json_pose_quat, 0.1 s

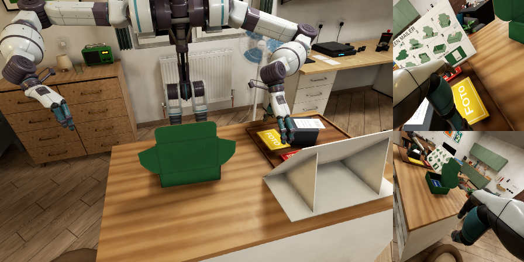R 520 -503 198, 10 13 -99, 71 69 16, 24, tips 21 27 153, 22 89 154, 8 55 93. L 547 348 65, 0 0 -100, -99 -11 0, 119, tips 22 28 144, 30 -143 144, 6 -144 145. Base. Camera 1293 -69 640, -81 7 -57, 13 99 -5
{"right": {"position": [0.520, -0.503, 0.198], "rotation": [0.022, 0.386, 0.919, 0.080], "gripper": 0.024, "thumb": [0.021, 0.027, 0.153], "index": [0.022, 0.089, 0.154], "middle": [0.008, 0.055, 0.093]}, "left": {"position": [0.547, 0.348, 0.065], "rotation": [0.002, 0.744, -0.668, -0.001], "gripper": 0.119, "thumb": [0.022, 0.028, 0.144], "index": [0.030, -0.143, 0.144], "middle": [0.006, -0.144, 0.145]}, "base": [0.000, 0.000, 0.000]}

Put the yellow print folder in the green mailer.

{"right": {"position": [0.520, -0.504, 0.198], "middle": [0.008, 0.054, 0.094]}, "left": {"position": [0.547, 0.348, 0.061], "middle": [0.006, -0.144, 0.146]}}
